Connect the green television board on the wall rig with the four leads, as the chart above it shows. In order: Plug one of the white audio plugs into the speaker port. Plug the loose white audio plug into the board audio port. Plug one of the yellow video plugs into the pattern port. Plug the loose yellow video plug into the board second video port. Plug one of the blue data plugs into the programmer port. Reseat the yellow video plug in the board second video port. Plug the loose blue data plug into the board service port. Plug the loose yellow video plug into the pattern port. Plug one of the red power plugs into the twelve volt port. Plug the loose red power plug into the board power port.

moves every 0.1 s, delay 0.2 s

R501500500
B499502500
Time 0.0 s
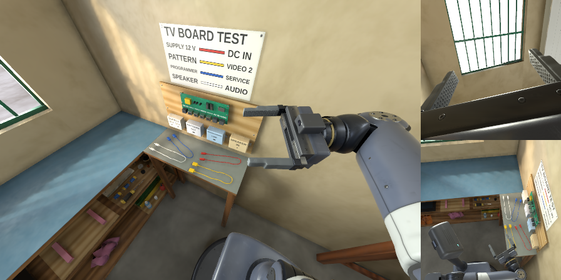C546 R517547305400507506496521402110e540524227 E528547

B497508500
B493517501
B489525501
B486533501
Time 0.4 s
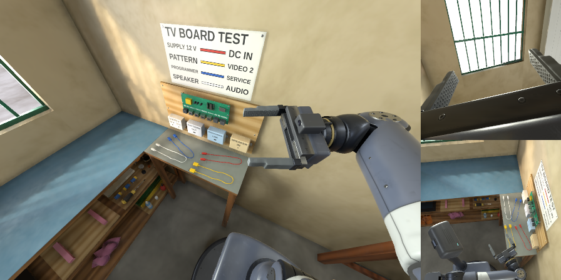C546 R517547305400507506496521402110e540524227 E528547

B484540502
B481547502
B478552502
B476557502
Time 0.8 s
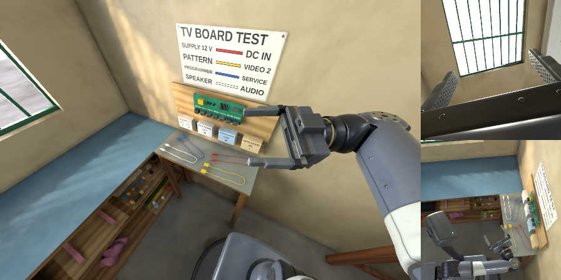C546 R517547305400507506496521402110e540524227 E528547

B475560502
B474563503
B474564503
B473565503
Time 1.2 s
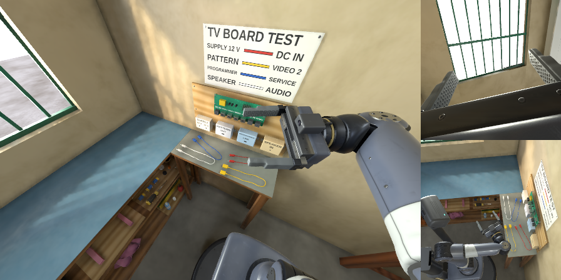C546 R517547305400507506496521402110e540524227 E528547

B473563502
B474561502
B476558502
B478555502
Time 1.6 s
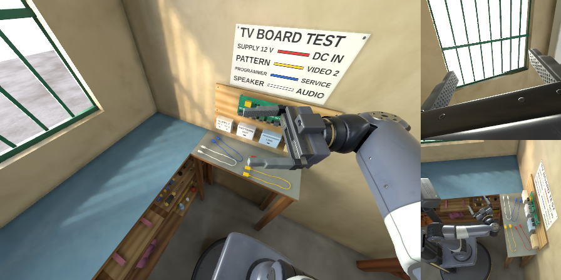C546 R517547305400507506496521402110e541524227 E528547

B480549502
B482542502
B485536502
B488529501
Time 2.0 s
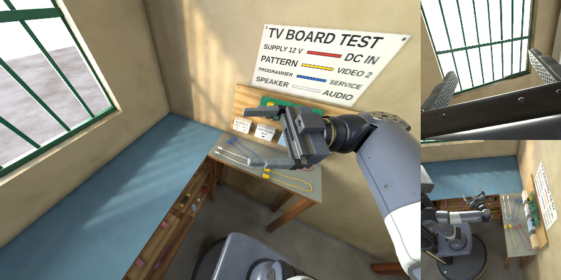C546 R517547305400507506496521402110e541524227 E528547

B492520501
R502499499 B495512501
hold
hold
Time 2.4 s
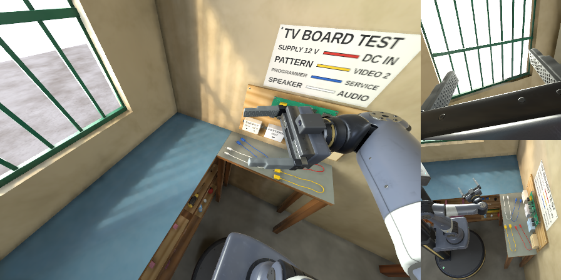C546 R518547305400507506496521402110e541524227 E528547

hold
hold
hold
hold
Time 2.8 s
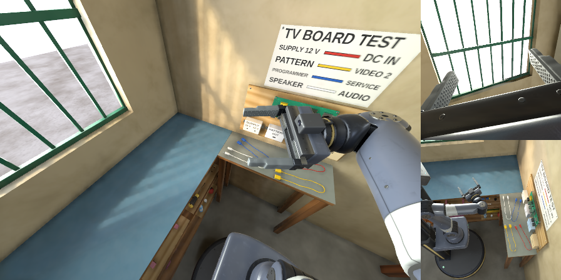C546 R517547305400507506496521402110e540524227 E528547

E496498
E476490
E446478
E414465
E394457
E392457
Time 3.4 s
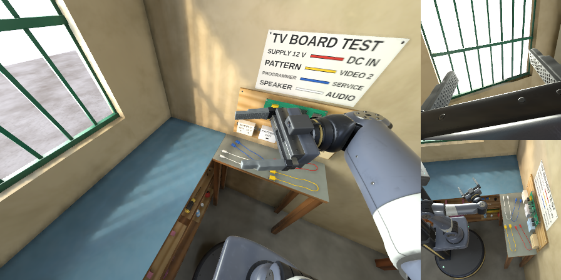C542 R508548306401507493509521403110e541525231 E520543

E411464
E444477
hold
hold
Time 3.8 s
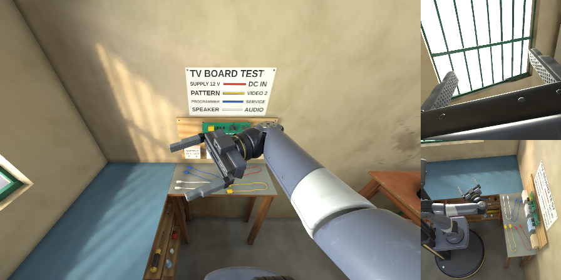C532 R476551300413507452549521415110e537528246 E495533

hold
hold
hold
hold
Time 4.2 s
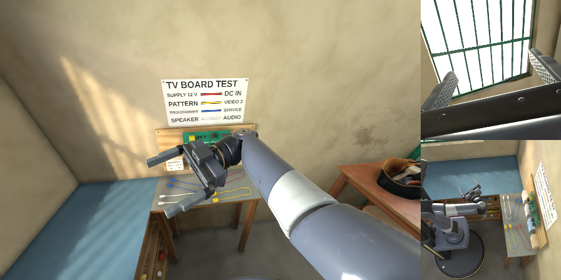C531 R472552298416507447553521418110e536529248 E492532

hold
R500502501501501499500
R498508505505502498500
R496516510510504495500
R495525516515506492500
R497533521521508490500
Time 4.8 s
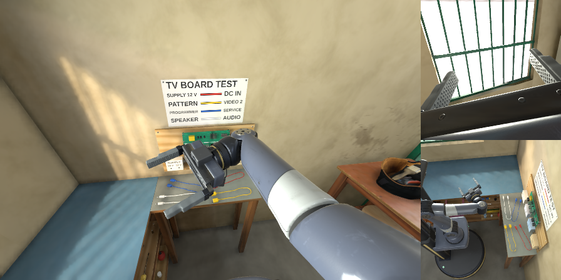C531 R471555300414514450552525418110e536529248 E492532

R501539528527508487500
R506542534532506484500
R513544542537505481500
R522542549542502478500
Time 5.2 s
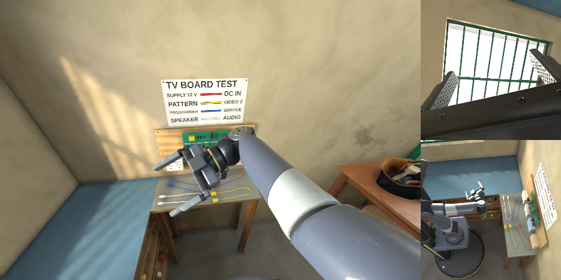C531 R471572312416545470550546427110e537529248 E492532

R530535554545498476500
R535525557546495474500
R538513557545493472500
R540501556544490471500
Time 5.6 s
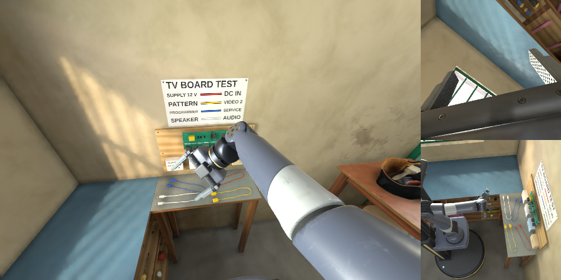C531 R482587334437577510571562466110e537529247 E492532

R537490552540489471500
R532483545535489472500
R526479537530490475500
R521478531525491478500
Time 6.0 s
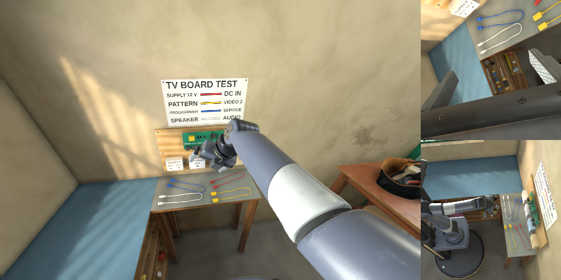C531 R498585356466580550594534510110e538529245 E492532

R515481522519493483500
R510486515513495488500
R505493507507497494500
hold
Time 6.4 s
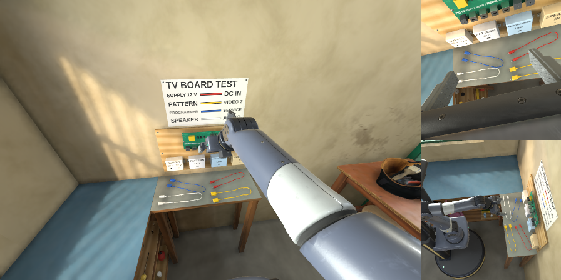C531 R504577367479569569596503527110e538530245 E492532

R501499500
hold
hold
R501501500
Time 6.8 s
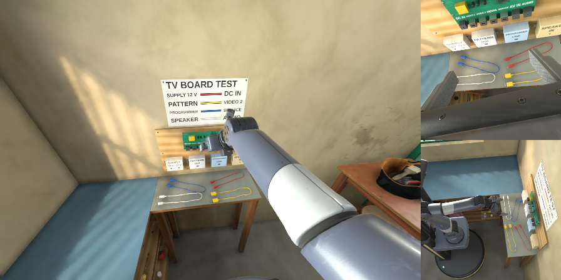C531 R505576367479568570596500528110e538530244 E492532

R500506500e500505500
R500512500e500512501
R501518500e500518500
R501523500e500520500
R500525500e500520501
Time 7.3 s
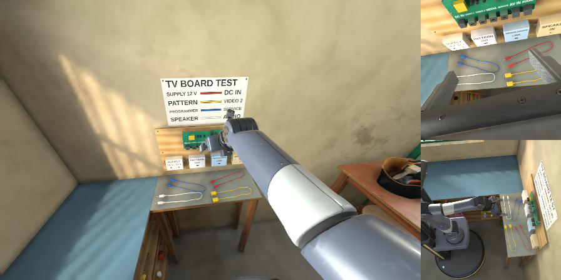C531 R505577367479568570596500528110e538531244 E492532

R500522500e500520501
R501519500e500520500
R501519500e500520500
R500520500e500520501
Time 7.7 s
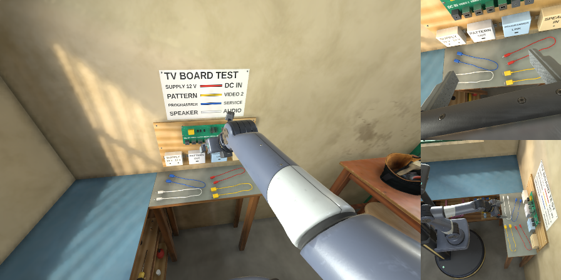C531 R505578367479568570596500528110e538531244 E492532

R500521500e500521501
R501520500e500521500
R501519500e500520500
R501519500e500520500
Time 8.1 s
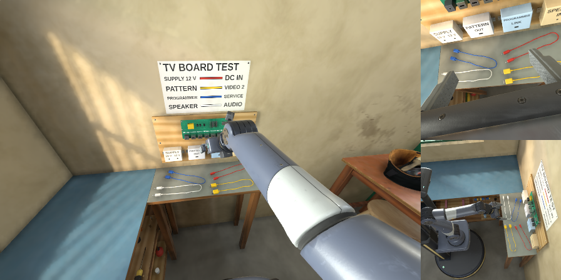C531 R505578367479568570596500528110e538531244 E492532

R500520500e500520501
R500519500e500520501
R500514500e500520500
R501508500e500515500
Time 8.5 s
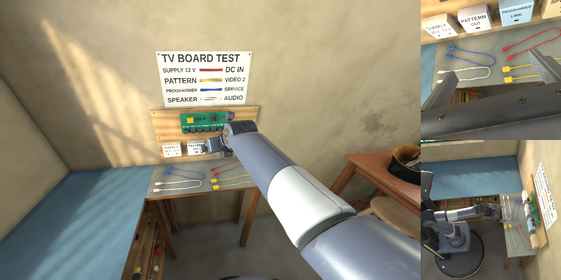C531 R505578367479568570596500528110e538531244 E492532

hold
hold
hold
hold
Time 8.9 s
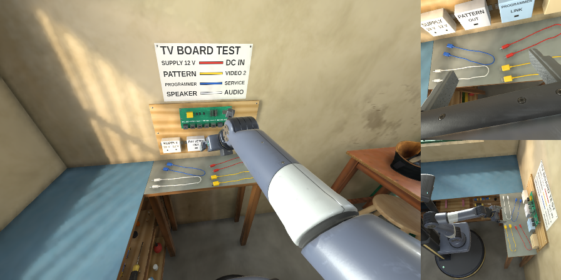C531 R505576367479568570596500528110e538530244 E492532

hold
R502506498499500499460
R503512495498500499460
R505522490496499499460
R508531486495498498460
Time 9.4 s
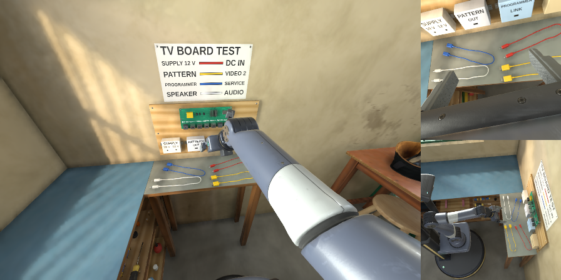C531 R505578367480569570596500528102e539530244 E492532

R510537484494497498462
R510541482493497498500
R510540483493498498500
R509534485495498498500
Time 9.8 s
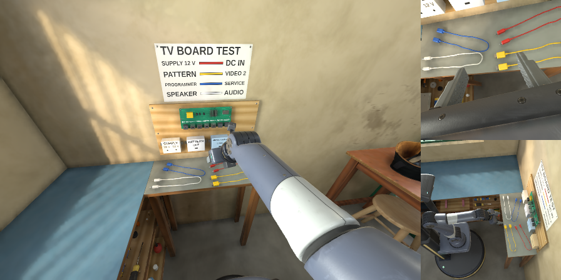C531 R508592360479575563595500532066e538530242 E492532

R507525489496498498500
R504516493497499499500
R502508497
hold
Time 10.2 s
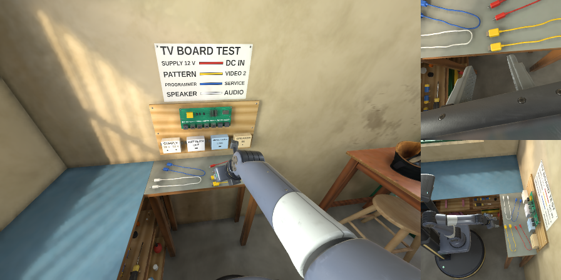C531 R512605355479579557594500534050e537530242 E492532

hold
hold
hold
R496501502500498500480
R490503505500495500500
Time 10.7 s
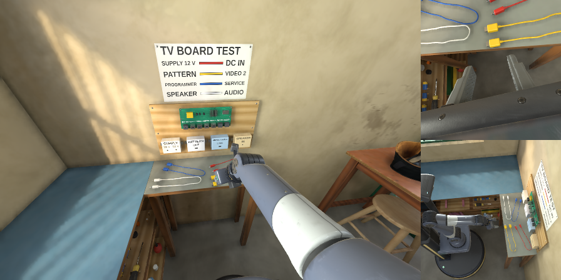C531 R512606354479580557594500534050e537530242 E492532

R481506508500490501500
R473508511501486502500
R466510514501483502500
R464510515501482502500
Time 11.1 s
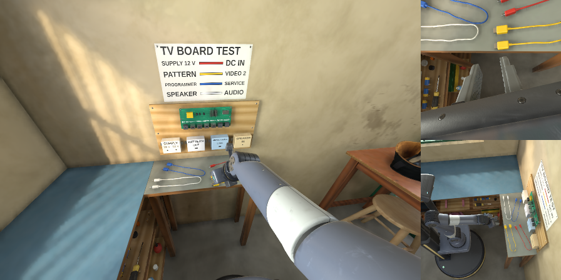C531 R504609357471579553588501547030e536528250 E492532

R463511515502481502500
R462511515502480502500
R462511515501480503500
R463511514501480503500
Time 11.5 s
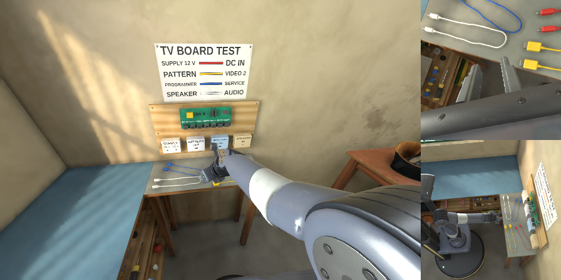C531 R488614364455578545572502569030e533527266 E492532

R463511514502480503500
R463511514502481502500
R463511514501481502500
R462511514501480503500
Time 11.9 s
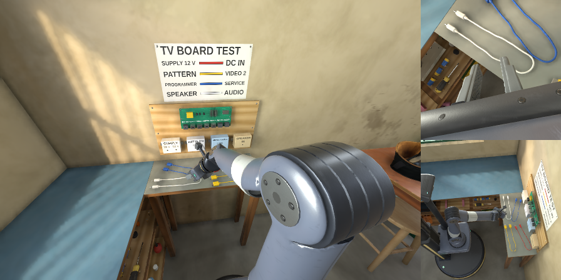C531 R472619370442575531549502587030e527529283 E492532

R464510513501481503500
R464510513501481503500
R466510513502481502500
R466510513502481502500
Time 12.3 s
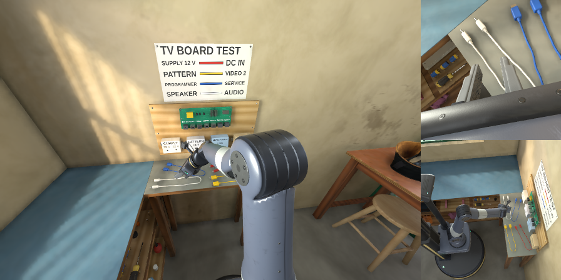C531 R455624376433573513521503598030e520536301 E492532

R468510511501483503500
R473508510501485503500
R480506507501489502500
R487504505501493501500
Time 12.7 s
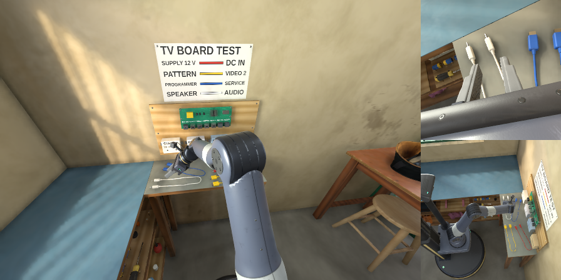C531 R441628381429570496495501600030e512545315 E492532

hold
R499499500
R501498499500500500500
hold
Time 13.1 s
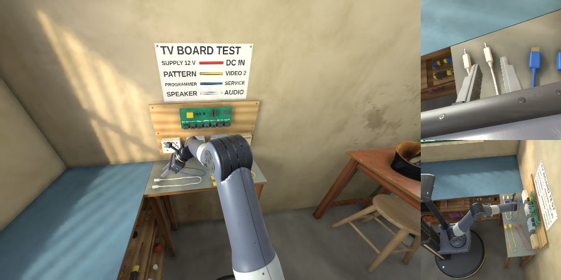C531 R438629382429570492489500599030e510549318 E492532

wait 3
R501498499
hold
hold
R501499499
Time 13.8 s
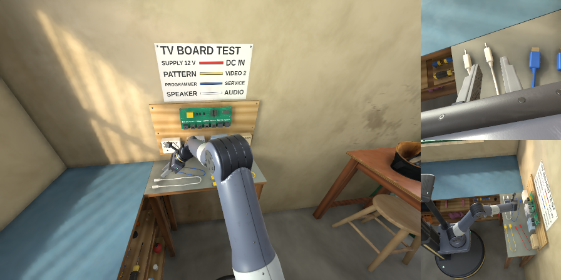C531 R438629382429570492489500599030e510549318 E492532

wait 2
R499501499500500500497
R496505498500499501500
R491509496
R488512495500499500500
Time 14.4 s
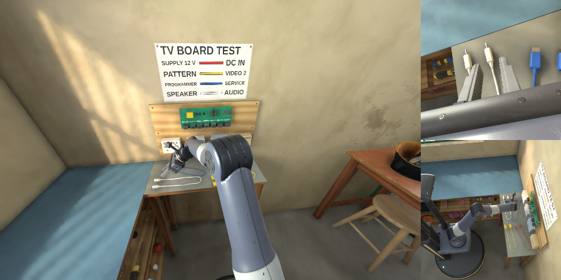C531 R437630382429570491488500599027e509549318 E492532

R488513496500499500500
R490511497
R491509497
R492508498
